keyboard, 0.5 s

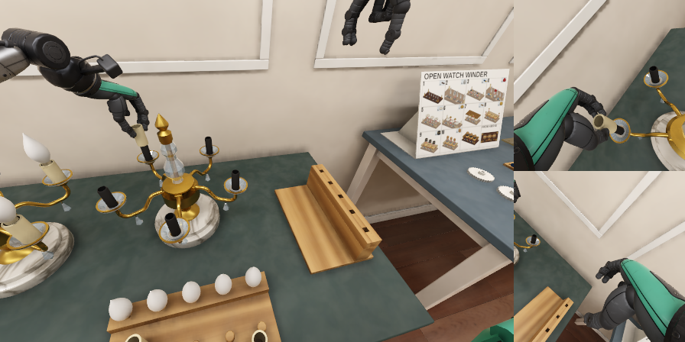R 206 54 445, 0 100 1, -44 -1 90, 66, tips 15 6 124, 24 87 125, 6 87 125, -10 40 66, -21 39 59. L -296 269 468, 5 100 0, -19 0 -98, 20, tips 15 -30 124, 24 -65 125, 7 -65 125, -10 -43 56, -22 -42 51. Base. Head -14 32. Camera 520, 2 65 76, 100 -4 0

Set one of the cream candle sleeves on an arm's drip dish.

L> d1 f40 x15
